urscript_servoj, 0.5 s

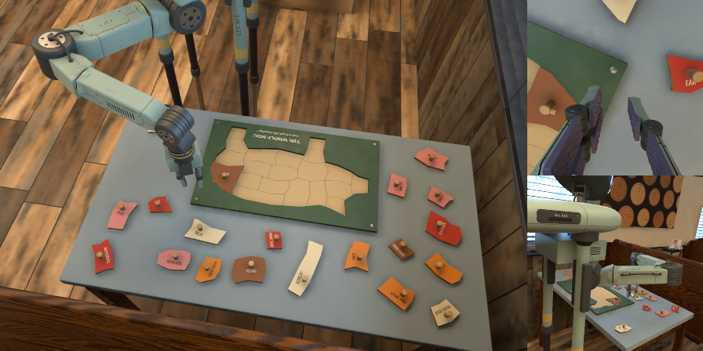R joints 45 97 -92 118 -84 85 -130, 645 102 76, 0 0 -100, 38 -93 -1, 28. Torso joints 606. Base. Camera 1187 388 1069, -51 -8 -86, -16 99 0
servoj([0.7936, 1.6976, -1.6017, 2.0557, -1.4673, 1.4821, -2.2724])
rq_move(195)
set_torso([0.606])
set_base([0.000, 0.000, 0.0000])

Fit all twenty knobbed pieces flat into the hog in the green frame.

servoj([0.9065, 1.6785, -1.6296, 1.9000, -1.4852, 1.4803, -2.4805])
